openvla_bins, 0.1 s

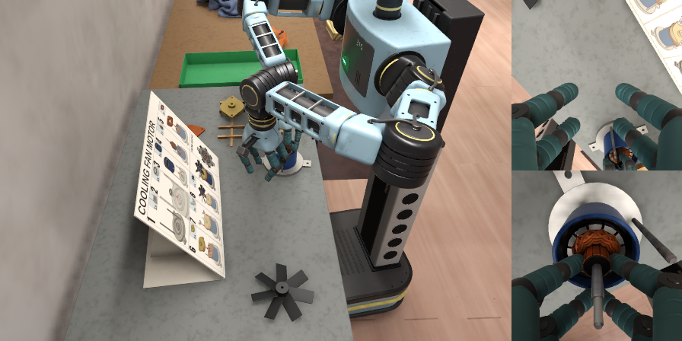R 97 -74 1184, 15 74 66, 50 -63 59, 18, tips 19 -17 130, 19 17 131, -19 3 130, -19 -7 130. L 18 -7 972, 3 71 71, -84 -36 40, 32, tips 19 24 131, 19 -24 131, -19 -24 131, -19 24 131. Base. Camera 866, -3 -71 -70

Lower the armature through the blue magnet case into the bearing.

128 128 128 128 128 128 43 128 127 128 128 130 128 128 129 128 128 126 128 128 128 128 128 128 128 73 128 128 128 128 128 128 128 128 128 128 128 128 128 128 128
